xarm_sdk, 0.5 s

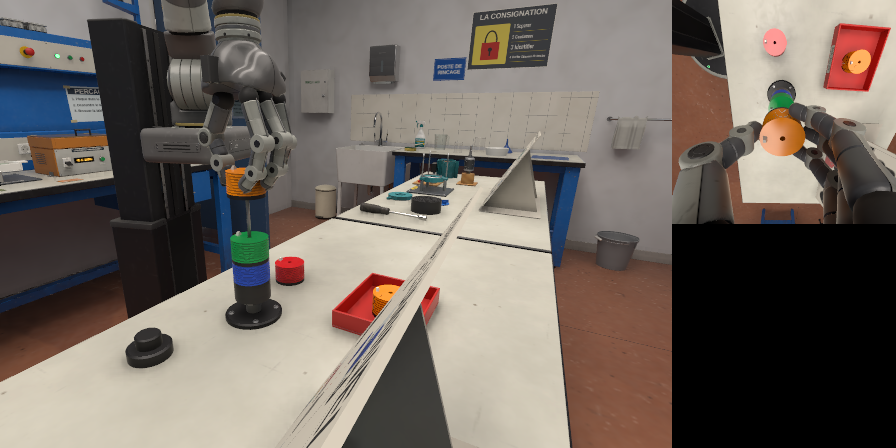R 354 -369 1106, 2 -2 -100, 96 -27 3, 53, tips 0 -41 176, 30 15 179, 0 35 178, -30 22 178. Base. Camera 589 -864 1191, -19 94 -29, 98 20 1
arm.set_servo_cartesian([353.7, -369.2, 1105.7, 178.5, 1.0, 74.2])
arm.set_gripper_position(293)
arm.move_thumb(0.0, -40.7, 175.6)
arm.move_index(30.3, 14.7, 178.8)
arm.move_middle(0.0, 35.2, 177.5)
arm.move_ring(-30.3, 21.5, 177.9)
base.move(0.0, 0.0, 0.0)

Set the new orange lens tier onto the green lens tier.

arm.set_servo_cartesian([354.4, -369.5, 1044.1, 178.4, 1.0, 74.2])
arm.set_gripper_position(209)
arm.move_thumb(0.0, -33.6, 174.5)
arm.move_index(30.3, 9.8, 176.7)
arm.move_middle(0.0, 33.4, 177.3)
arm.move_ring(-30.3, 15.0, 176.1)
